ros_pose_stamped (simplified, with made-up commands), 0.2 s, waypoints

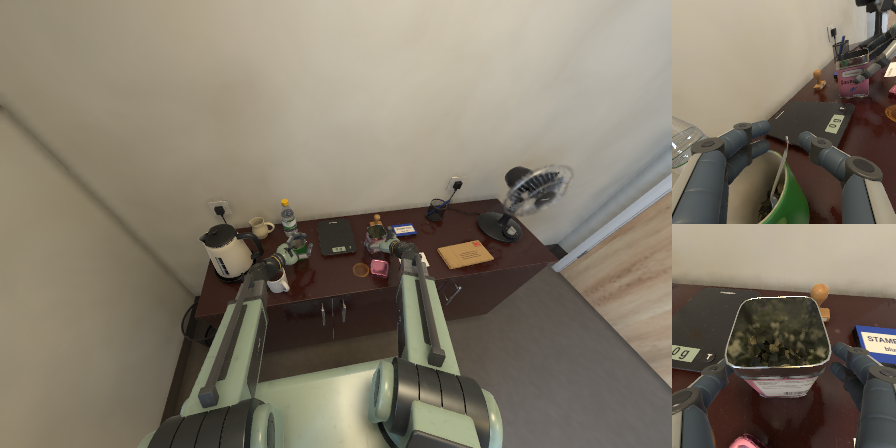R 650 -310 69, 78 15 -61, 20 -98 1, 104, tips 0 -61 145, 12 60 147, -12 60 147. L 654 15 120, 68 -69 -24, -72 -57 -40, 31, tips 0 25 145, 12 -23 146, -12 -23 147. Camera 39 -13 870, 68 -11 -73, -16 -99 0
right_pose: {position: {x: 0.6498, y: -0.3104, z: 0.0686}, orientation: {x: -0.891, y: -0.092, z: -0.442, w: 0.040}}
right_gripper: {position: 0.1041}
right_thumb: {thumb_x: 0.0000, thumb_y: -0.0613, thumb_z: 0.1452}
right_index: {index_x: 0.0115, index_y: 0.0603, index_z: 0.1470}
right_middle: {middle_x: -0.0115, middle_y: 0.0596, middle_z: 0.1470}
left_pose: {position: {x: 0.6535, y: 0.0153, z: 0.1201}, orientation: {x: 0.648, y: -0.450, z: 0.604, w: 0.111}}
left_gripper: {position: 0.0306}
left_thumb: {thumb_x: 0.0000, thumb_y: 0.0246, thumb_z: 0.1450}
left_index: {index_x: 0.0115, index_y: -0.0229, index_z: 0.1464}
left_middle: {middle_x: -0.0115, middle_y: -0.0233, middle_z: 0.1465}

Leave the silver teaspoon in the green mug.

right_pose: {position: {x: 0.6498, y: -0.3101, z: 0.0683}, orientation: {x: -0.891, y: -0.092, z: -0.442, w: 0.040}}
right_gripper: {position: 0.1051}
right_thumb: {thumb_x: 0.0000, thumb_y: -0.0615, thumb_z: 0.1452}
right_index: {index_x: 0.0115, index_y: 0.0609, index_z: 0.1468}
right_middle: {middle_x: -0.0115, middle_y: 0.0606, middle_z: 0.1468}
left_pose: {position: {x: 0.6527, y: 0.0163, z: 0.1204}, orientation: {x: 0.648, y: -0.450, z: 0.604, w: 0.111}}
left_gripper: {position: 0.0303}
left_thumb: {thumb_x: 0.0000, thumb_y: 0.0244, thumb_z: 0.1450}
left_index: {index_x: 0.0115, index_y: -0.0231, index_z: 0.1464}
left_middle: {middle_x: -0.0115, middle_y: -0.0233, middle_z: 0.1462}
